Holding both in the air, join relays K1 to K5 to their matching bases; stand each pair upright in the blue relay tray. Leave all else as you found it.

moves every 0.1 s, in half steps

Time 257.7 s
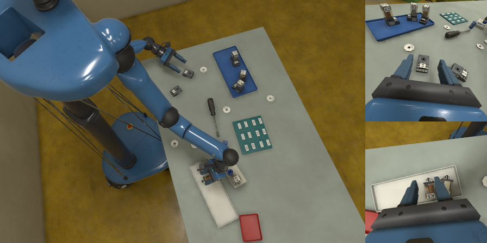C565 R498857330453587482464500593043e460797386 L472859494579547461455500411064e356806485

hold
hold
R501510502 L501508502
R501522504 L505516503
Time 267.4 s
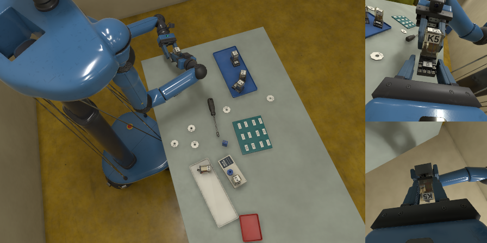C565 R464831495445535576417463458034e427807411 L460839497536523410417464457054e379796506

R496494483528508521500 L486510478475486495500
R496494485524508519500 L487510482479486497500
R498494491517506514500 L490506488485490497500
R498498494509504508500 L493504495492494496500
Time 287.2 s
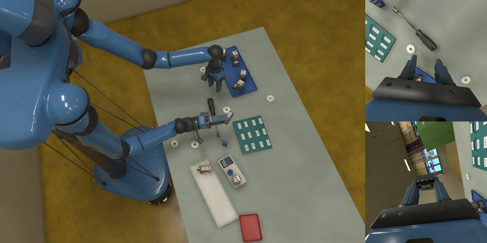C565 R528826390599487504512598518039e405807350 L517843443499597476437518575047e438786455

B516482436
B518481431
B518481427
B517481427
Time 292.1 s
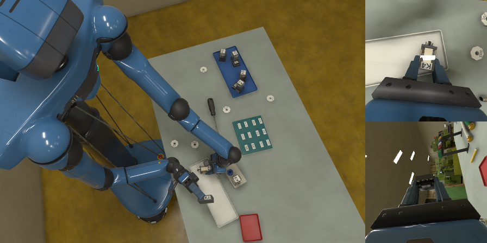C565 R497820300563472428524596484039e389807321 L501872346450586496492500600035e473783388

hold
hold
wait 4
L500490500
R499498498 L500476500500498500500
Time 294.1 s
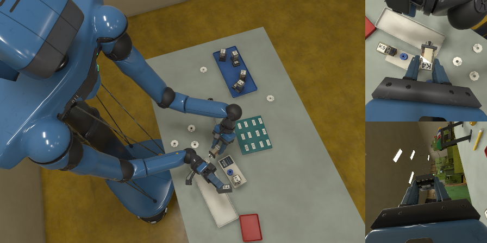C565 R518819311563472427524596484039e411805328 L515842362472584454430514570034e456800412

R506502511 L533464531491464499500
R501500502 L534464527491464499500
L536460520493464498500
R500500500 L539456509493464498500
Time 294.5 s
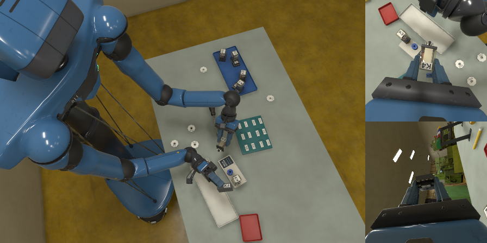C565 R518819311563472427524596484039e412804329 L522835367485582444415519549034e454802417

L536458488493464498500
L534464468491464499500
L527470453491464499500
L521476449493464498500
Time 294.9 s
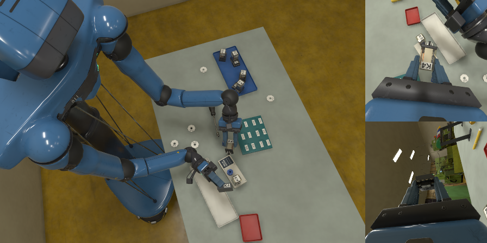C565 R518820311563472427524596484039e412804329 L530826360505578437404522519034e453802416

L514482447493466498500
L511486450491468497500
L507490464493476498500
R501498504 L503494476497486499500
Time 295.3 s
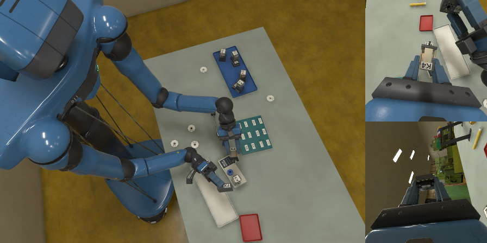C565 R518820311563472427524596484039e412804329 L532824350519575436403523498034e449803414

R507500515 L498498480497492499500
R513502527 L491498478
R514500531 L482498464
R512500525 L476496451
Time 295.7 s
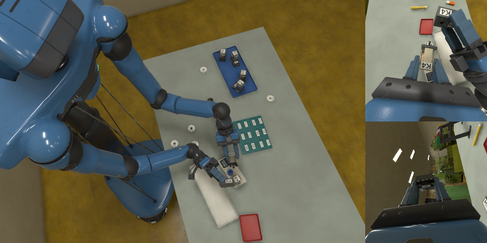C565 R521820317563472428524596484039e416803332 L530823343521574436403524495034e448803413

R507500515 L474496454
L479496461
R500498500 L486498475
L494498487
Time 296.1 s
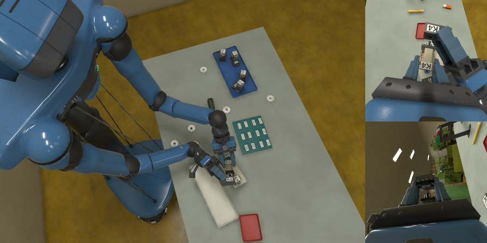C565 R521820318563472427524596484039e418802333 L526823336521574436403524496034e447803410

L498498494
hold
hold
L498498501
hold
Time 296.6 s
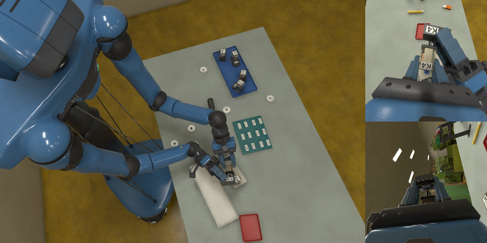C565 R521820318563472427524596484039e418802333 L526823335521574436403524495034e447803410

hold
hold
L493500498
L487502494
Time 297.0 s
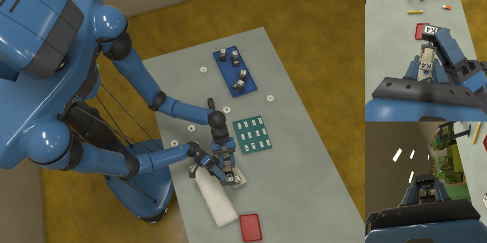C565 R521820318563472427524596484039e418802333 L525823335521574436403524495034e446803410

L491500490
L497498490
L499498490
L499498492
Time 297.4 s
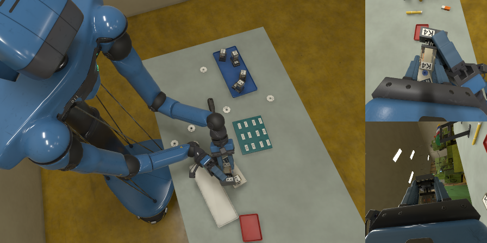C565 R521820318563472427524596484039e418802333 L524823333521574436403524495034e446803410

L500498494500500500500
hold
hold
L500498500
L499498504
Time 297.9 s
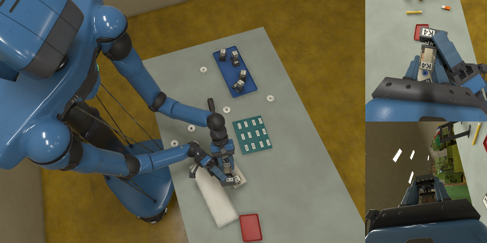C565 R521820318562472427524596484039e418802333 L524823333521574437403524496034e446803409

L499500509
L500502513
L500502513
L499500509
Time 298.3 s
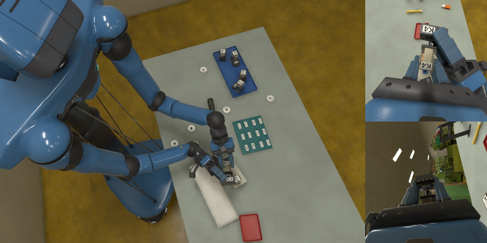C565 R521820318563472428524596484039e418802333 L524824335521574436403524495034e446803410

L499498504
hold
hold
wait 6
L497498497
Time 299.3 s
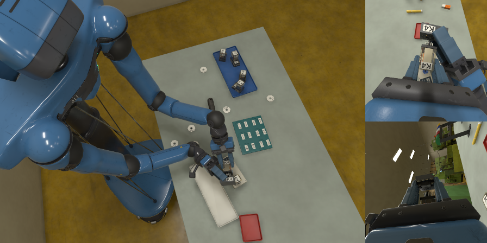C565 R521820318563472427524596484039e418802333 L524823336521574436403524496034e445803411

L498498492
L499498490
L500496487
L499496485
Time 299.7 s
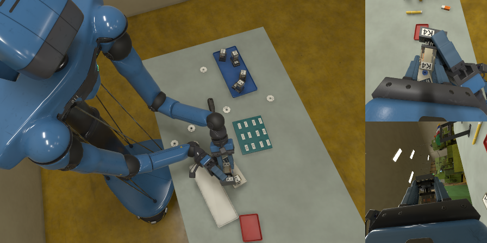C565 R521820318563472427524596484039e418802333 L524823333521574437403524496034e446803410

L498496488
L499496490
hold
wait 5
L500498494
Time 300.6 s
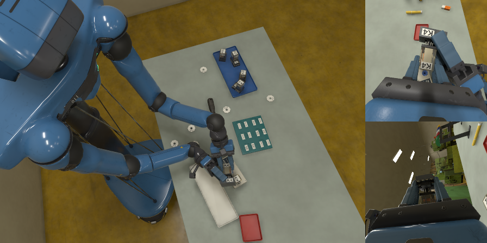C565 R521820317562472427524596484039e418802333 L524823332521575437403524496034e446803409

L501498496
L499496496
L499494496
L496494495
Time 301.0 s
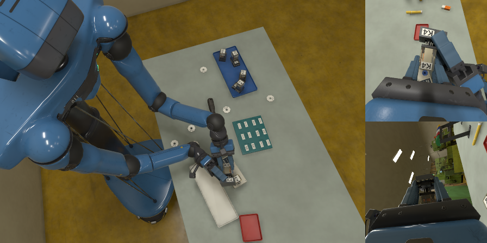C565 R521820318562472427524596484039e418802333 L524823333521575437403524495034e446803409

L496498495
hold
L496498493
L496500495
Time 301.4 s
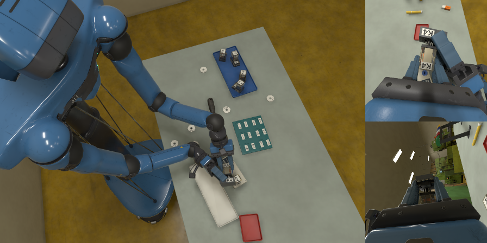C565 R521820317562472427524596484039e418802333 L524823333522575437403524495034e446803409

L498500494
L501500496
L501500496
L503500495
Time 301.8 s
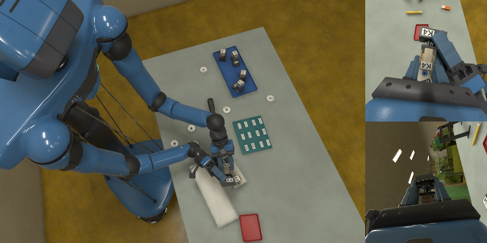C565 R521820317562472427524596484039e418802333 L524823333521574437403524496034e446803409

L503498495
hold
L501496496
L501494497
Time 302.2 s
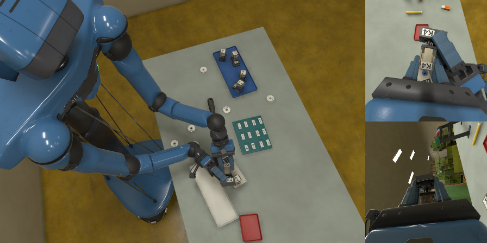C565 R522820317562472427524596484039e418802333 L524823333521575437403524496034e447803409

hold
L499494496
hold
L498492494
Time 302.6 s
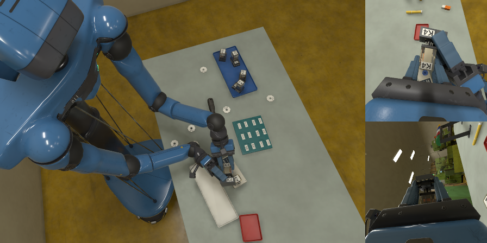C565 R521820318562472427524596484039e418802333 L524823333521575437403524496034e447803409

L496494495
L494494496
L494496496
L494498496
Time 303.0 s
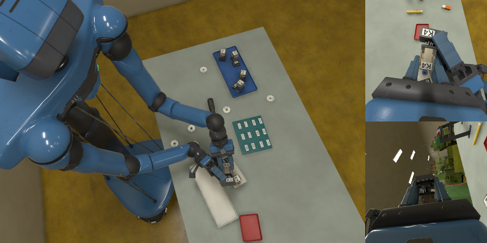C565 R521820318562472427525596484039e418802333 L524823333522575437403524495034e446803409

L492498494
hold
L494498494
L494500494
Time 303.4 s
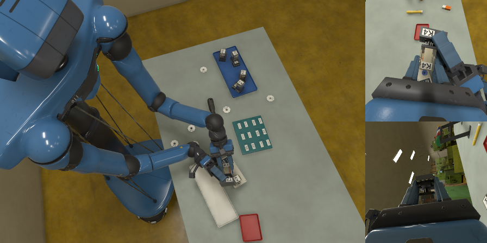C565 R521820317562472427524596484039e418802333 L524823333522575437403524494034e446803409

hold
L496502495
hold
hold
L498502494
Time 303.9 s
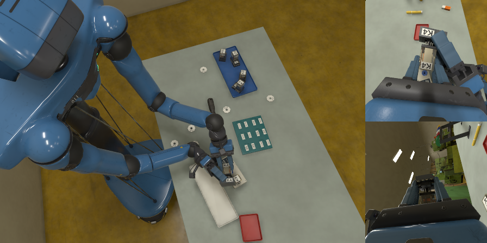C565 R521820317562472427524596484039e418802333 L524823333522574437403524495034e446803410

L500502494
L501502496
L503502495
hold
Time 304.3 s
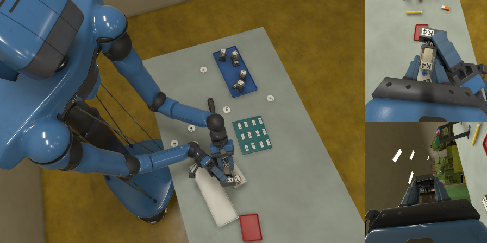C565 R521820317562472427524596484039e418802333 L524824332521574436403524495034e446803409

L503500497
L505500496
L505498496
hold
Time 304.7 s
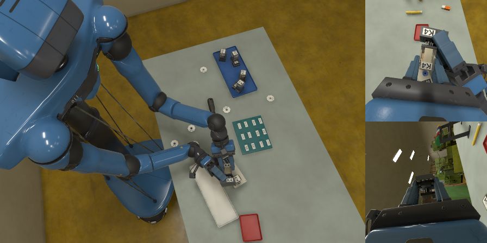C565 R521820317562472427524596484039e418802333 L525824332521575437403524496034e447803409

L499496496
L499494498
L499492498
L499492496
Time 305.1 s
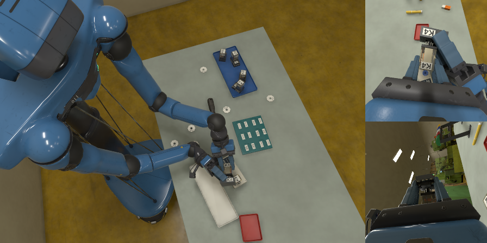C565 R521820318562472427524596484039e418802333 L525823333521575437403524496034e447803409

L499492496
L499492496
L498492494
L496494495
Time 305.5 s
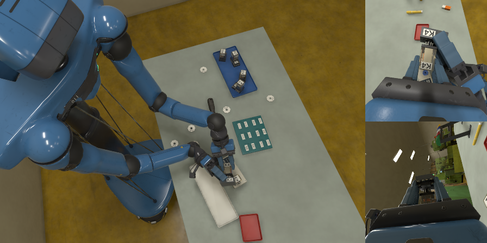C565 R521820318562472427524596484039e418802333 L525822333521575437403524496034e447803409

L494494496
L499496496
hold
hold
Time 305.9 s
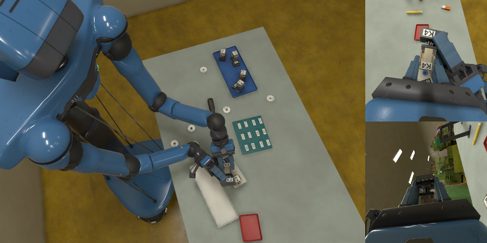C565 R521820318562472427524596484039e418802333 L524822333521575437403524496034e447803409

hold
hold
L496496495
L494496496
L492496496
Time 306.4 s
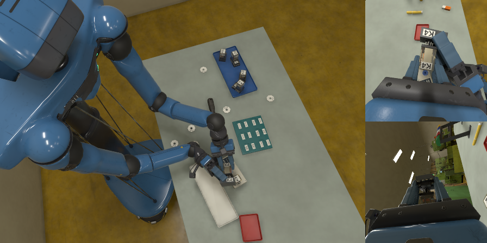C565 R521820318562472427524596484039e418802333 L524822333522575437403524495034e447803409

L492496494498502501500
L492498494
hold
L492498494
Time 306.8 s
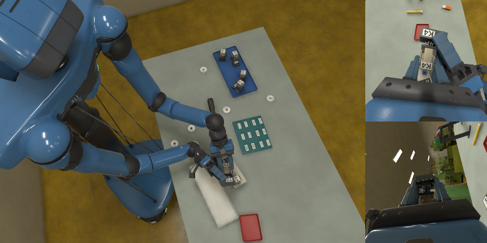C565 R521820318562472427525596484039e418802333 L524822333522575438403524495034e446803409

L490498495
hold
L492500494
hold
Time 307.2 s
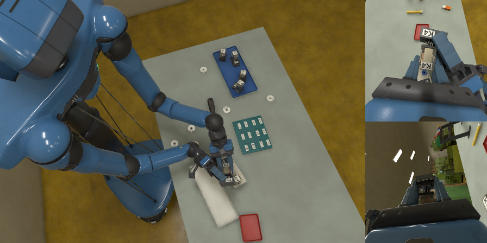C565 R521820318562472427525596484039e418802333 L523823333522575437403524494034e446803409

L496500493497504499500
L498500494
L499500496
L496498495499502498500
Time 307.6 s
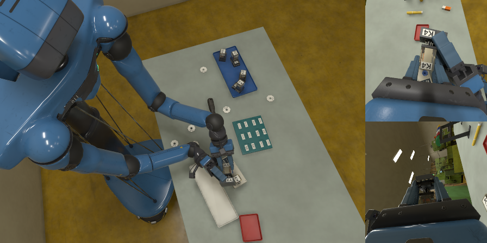C565 R521820318562472427524596484039e418802333 L524823333522574437403525495034e446803410

hold
L496498495
hold
L499498496
hold
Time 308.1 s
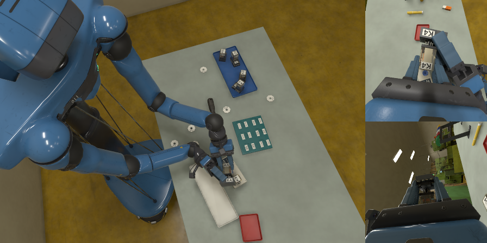C565 R521820317562472427524596484039e418802333 L524823333523574437403525495034e446803410

hold
L496500495
L494502494
L496504493
L496504495
